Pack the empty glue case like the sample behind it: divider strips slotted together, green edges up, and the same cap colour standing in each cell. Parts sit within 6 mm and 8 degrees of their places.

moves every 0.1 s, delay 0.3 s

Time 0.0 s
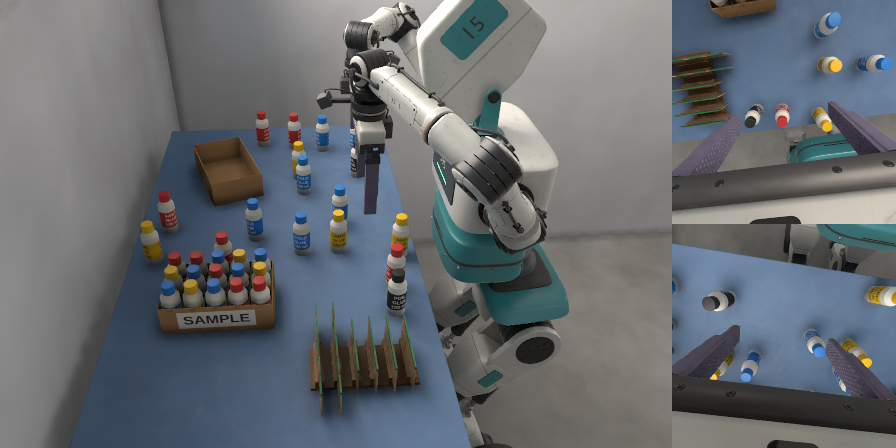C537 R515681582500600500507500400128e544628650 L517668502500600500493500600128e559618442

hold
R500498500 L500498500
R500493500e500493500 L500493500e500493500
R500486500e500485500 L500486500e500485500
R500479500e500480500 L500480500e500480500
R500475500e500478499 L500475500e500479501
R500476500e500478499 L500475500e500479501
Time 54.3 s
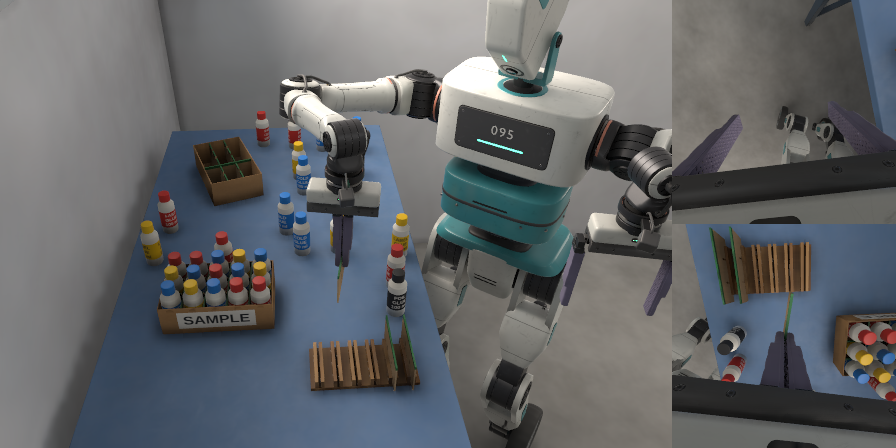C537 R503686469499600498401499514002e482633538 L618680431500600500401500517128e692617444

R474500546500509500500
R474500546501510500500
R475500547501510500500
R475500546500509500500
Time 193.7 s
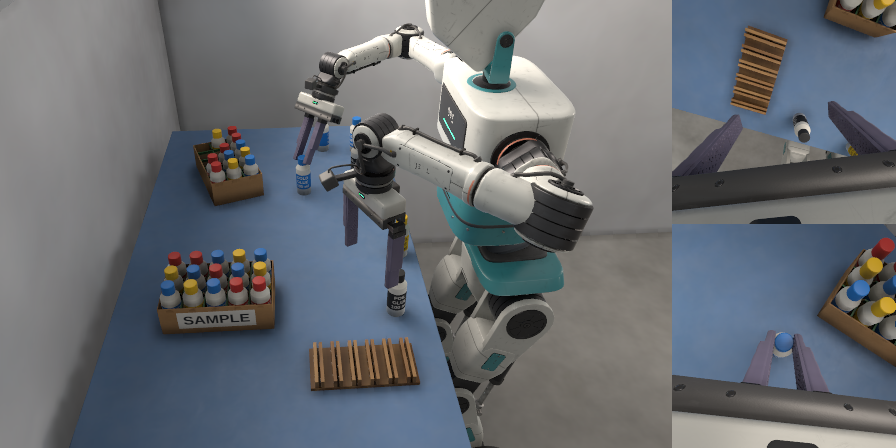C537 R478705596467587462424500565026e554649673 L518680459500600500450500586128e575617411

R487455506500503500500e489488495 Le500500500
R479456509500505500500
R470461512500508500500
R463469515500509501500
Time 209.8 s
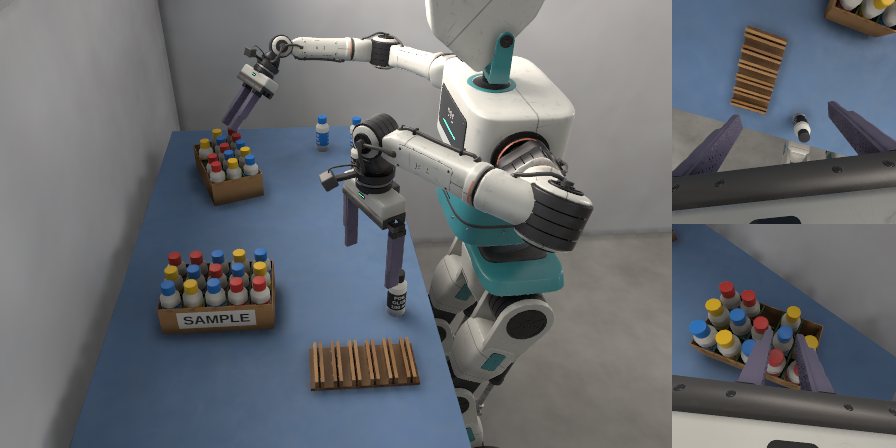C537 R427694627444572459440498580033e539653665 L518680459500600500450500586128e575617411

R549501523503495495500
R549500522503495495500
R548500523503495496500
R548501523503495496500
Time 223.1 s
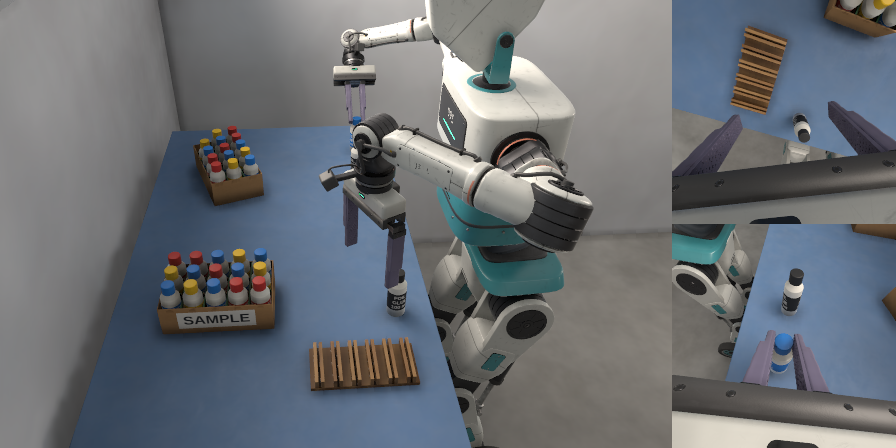C537 R518704654505567426400500493026e582640678 L518680459500600500450500586128e575617411

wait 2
R498490500
R496480499500501500500
R488469497500504500500
R478462494500507500500
R467462491500510500500
R458467489499513500500
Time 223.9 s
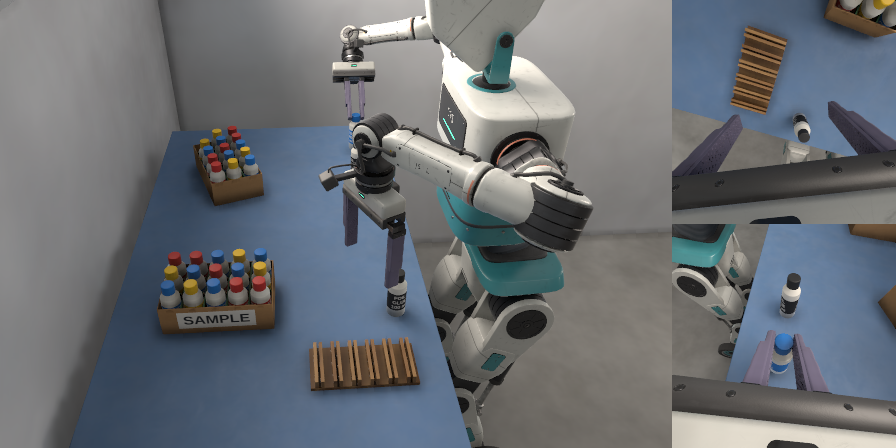C537 R517700654505567426400500494026e582639678 L518680459500600500450500586128e575617411

R451473488499516501500
R448479488500517501500
R447483487500517501500
R446486487499518500500
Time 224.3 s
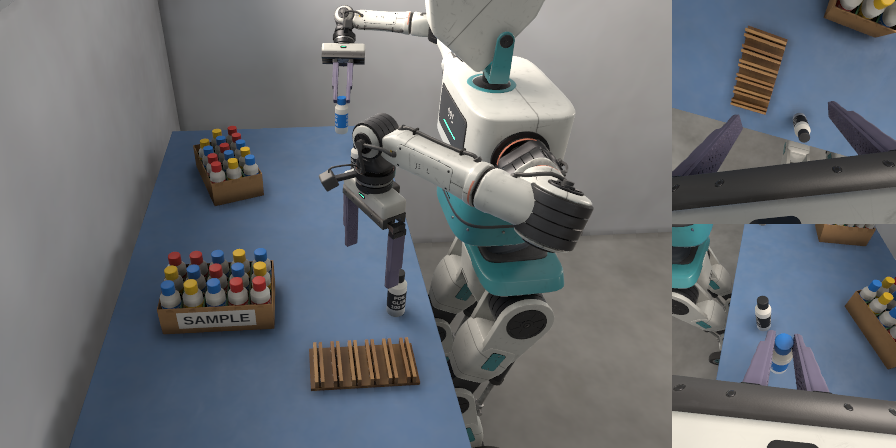C537 R503684650494567426400501509026e579641678 L518680459500600500450500586128e575617411

R445488488499518500500
R445490488500518501500
R444492488500518501500e475506493
R444493488500519501500e473504491
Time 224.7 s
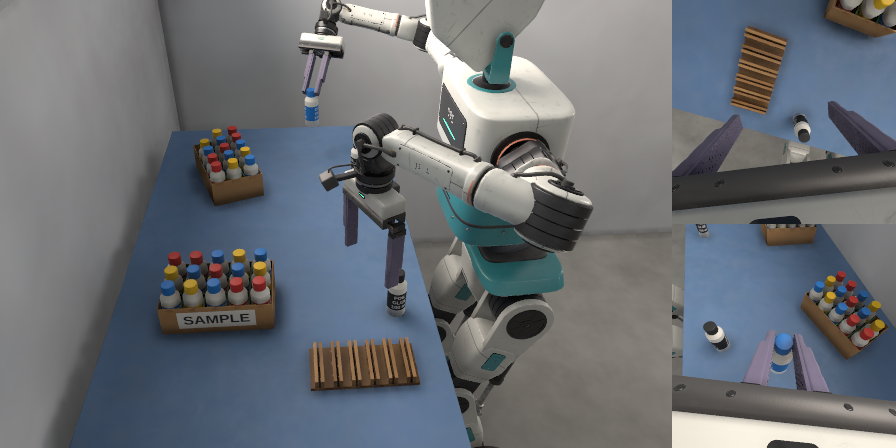C537 R480677645475567430406501534026e569646677 L518680459500600500450500586128e575617411

R444495488500519501500e472502490
R445497489500518501500e470503487
R445497489500518501500
R445498489501519501500
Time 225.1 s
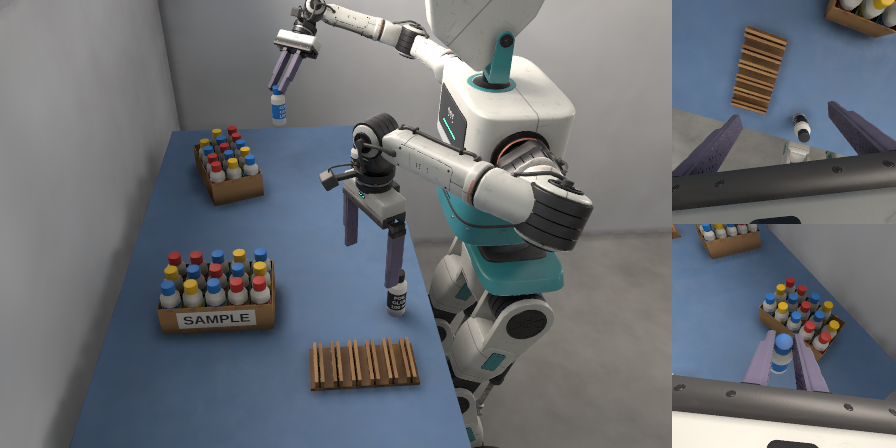C537 R455673640457567439418501558026e556649674 L518680459500600500450500586128e575617411

R445499489501519501500
R446499490500518501500
R448500491500518500500
R452501491501517500500
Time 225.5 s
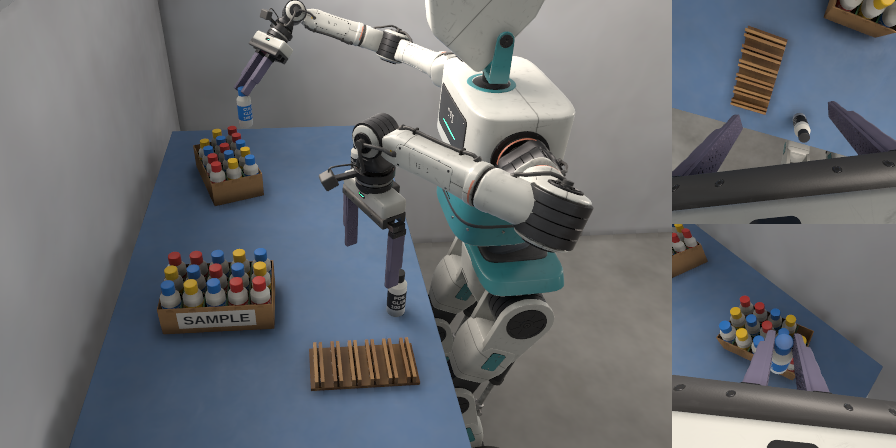C537 R431671634442567453437501578026e541650667 L518680459500600500450500586128e575617411

R462500493501513501500
R474500496501509501500
R487500499501505501500
hold
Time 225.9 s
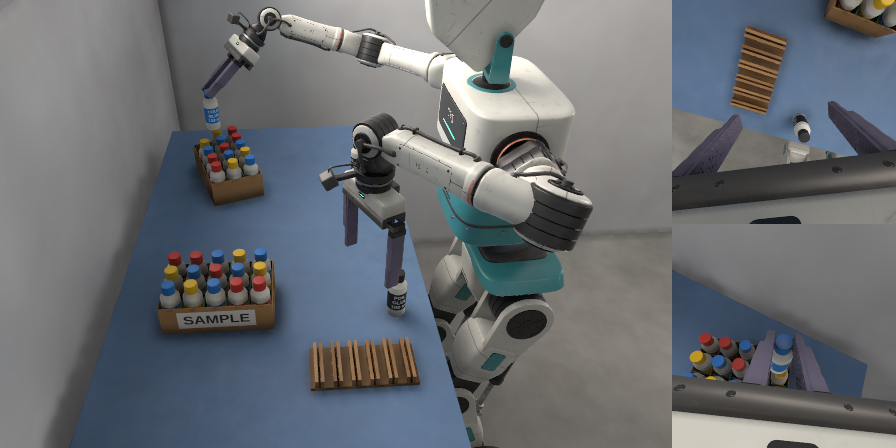C537 R408671630433567469460501591026e526648654 L518680459500600500450500586128e575617411

hold
R501501501
R500502501
R500508501
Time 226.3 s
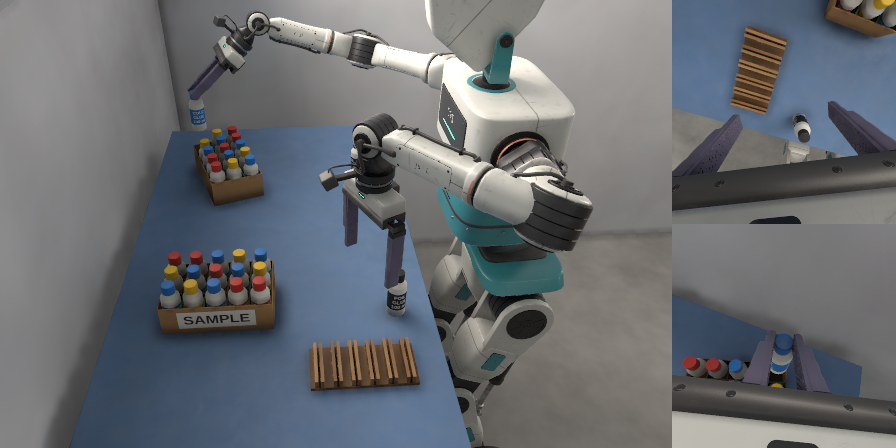C537 R401671628429567476468500595026e521647648 L518680459500600500450500586128e575617411

R500516500
R501524500
R501529500
R500525500
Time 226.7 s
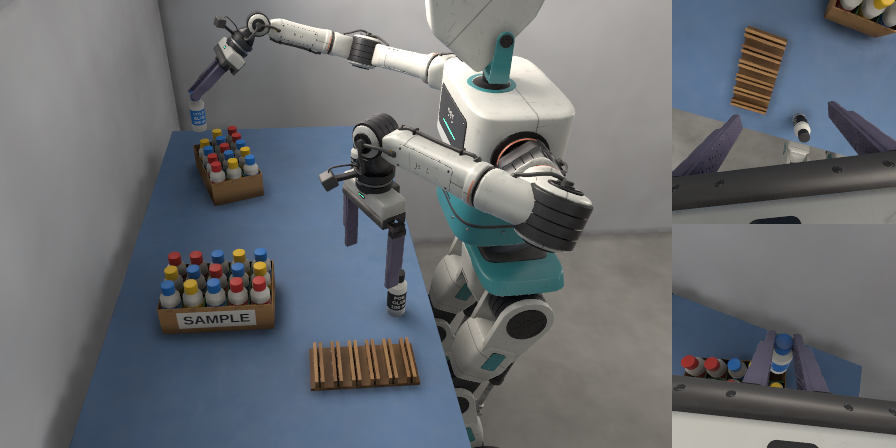C537 R401673629429567476467500595026e521648649 L518680459500600500450500586128e575617411

R500519500
R501514500
R501513500
R500519501
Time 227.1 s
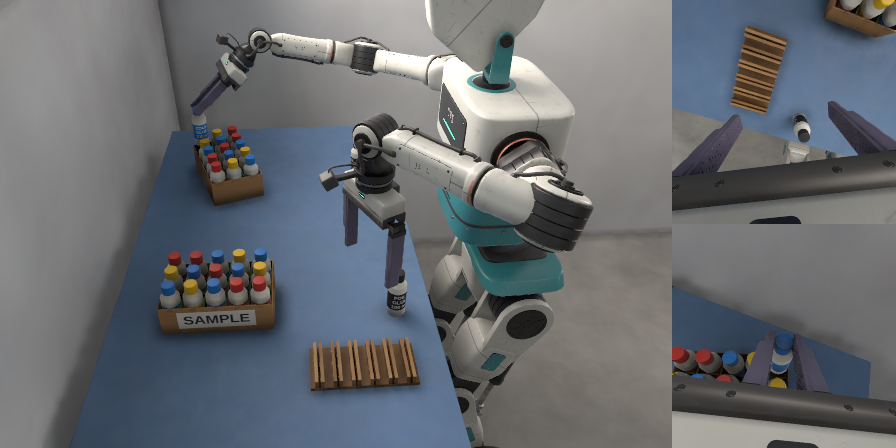C537 R401684629429567476467500595026e523653650 L518680459500600500450500586128e575617411

R500524500
R500527500
R500526500
R500520500
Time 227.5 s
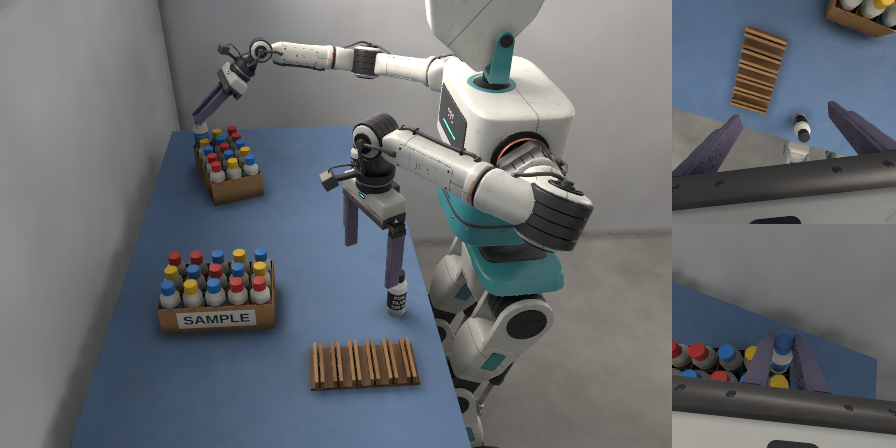C537 R402691629429567476467500595026e524656650 L518680459500600500450500586128e575617411

R500513500500500500510
R500505500500500500507
hold
hold
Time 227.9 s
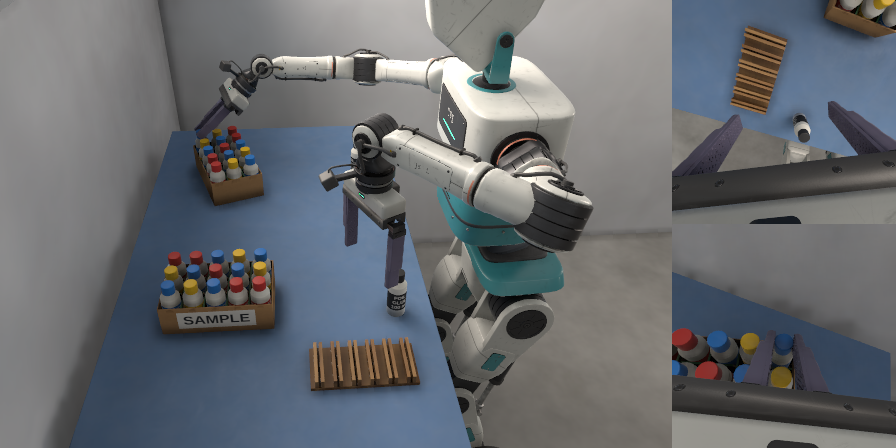C537 R401702629429567476467500595026e524661650 L518680459500600500450500586128e575617411

hold
hold
hold
hold
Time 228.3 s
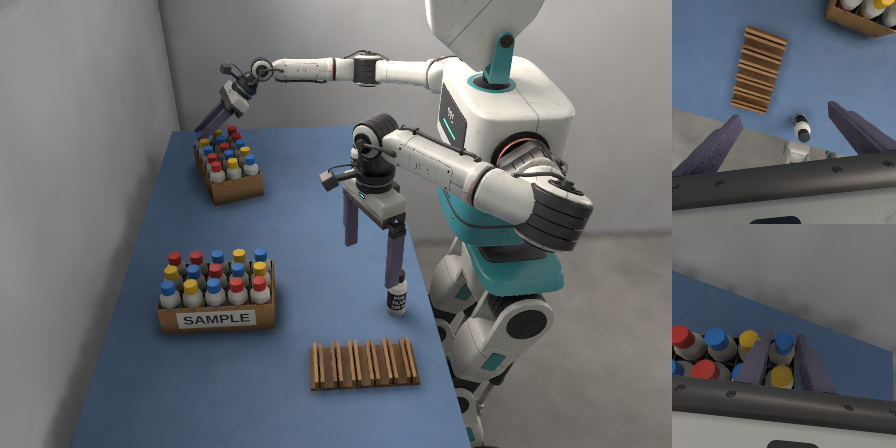C537 R401703629429566476467500595033e524661650 L518680459500600500450500586128e575617411

R500492500
R501484500500500500527
R504476500
R509471501
R522470502
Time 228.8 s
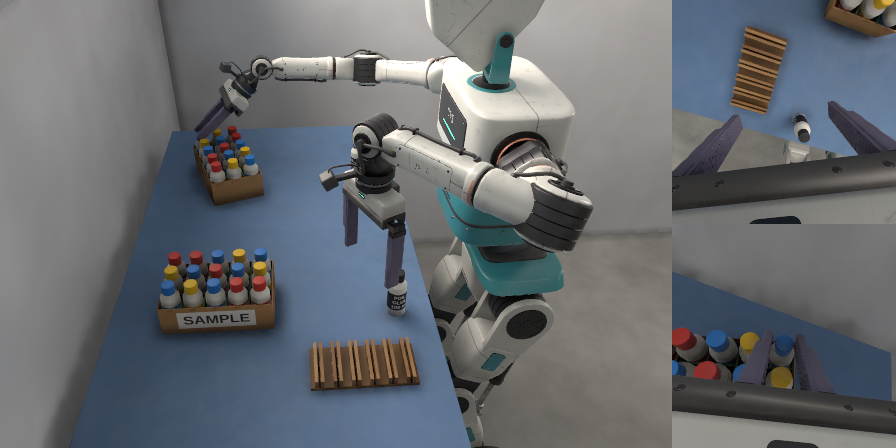C537 R401701629429566476467500595033e524661650 L518680459500600500450500586128e575617411

R536472502
R546479502
R550488502
R550494502
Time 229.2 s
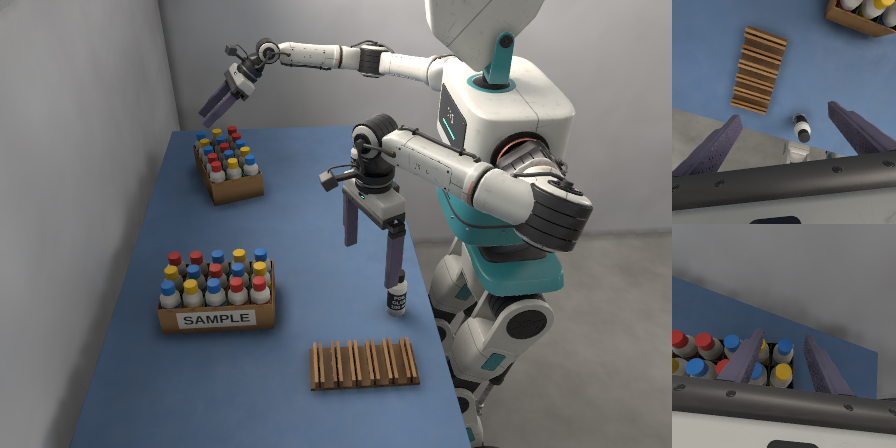C537 R409689629429566476468500595060e528656655 L518680459500600500450500586128e575617411

R547497502
R536498501
R524500501
R512501500
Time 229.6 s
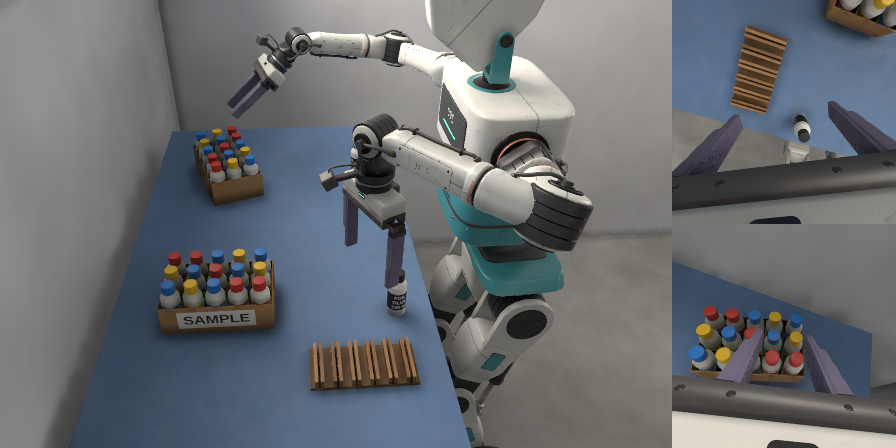C537 R430683630429566477468499595060e546653669 L518680459500600500450500586128e575617411

hold
hold
hold
R500500500
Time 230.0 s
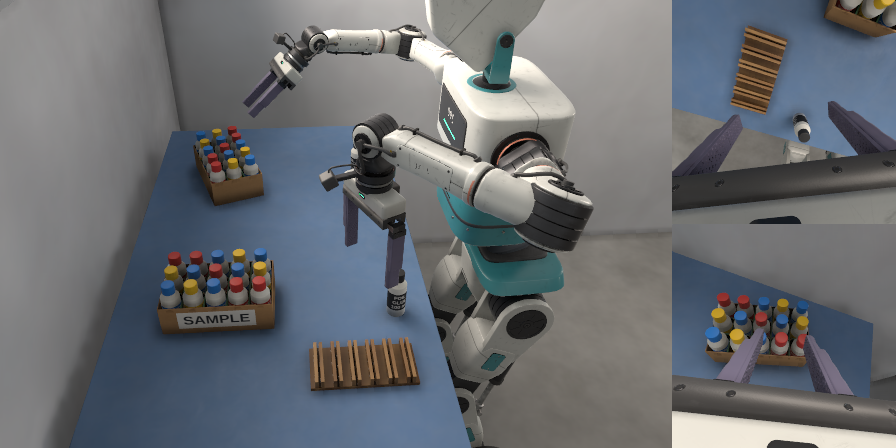C537 R439683631429566476468500595060e556651674 L518680459500600500450500586128e575617411

hold
hold
hold
hold
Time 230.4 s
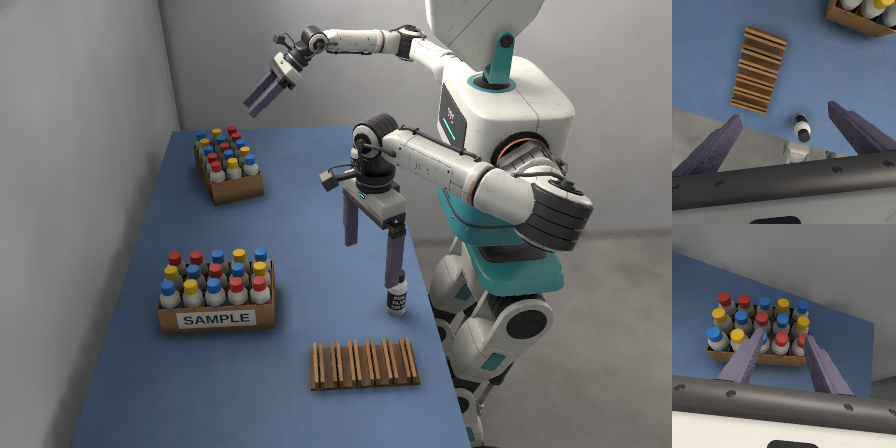C537 R439683631429566476468500595060e556651674 L518680459500600500450500586128e575617411

hold
hold
hold
hold
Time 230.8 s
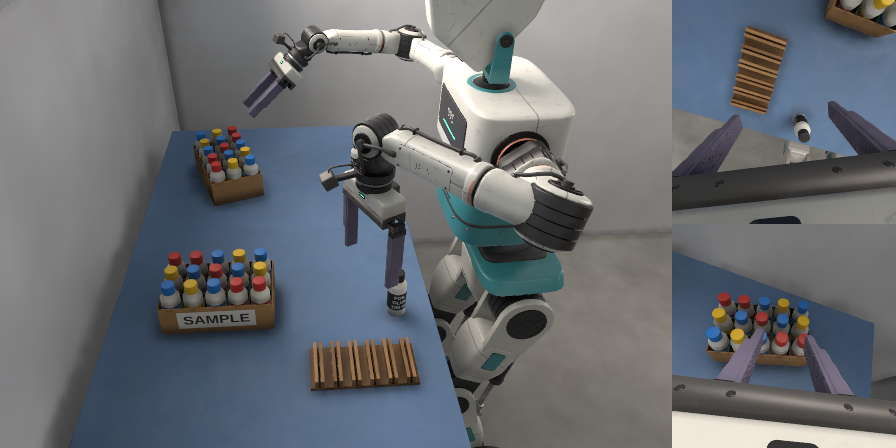C537 R439683631429567476467500595060e556651674 L518680459500600500450500586128e575617411

done
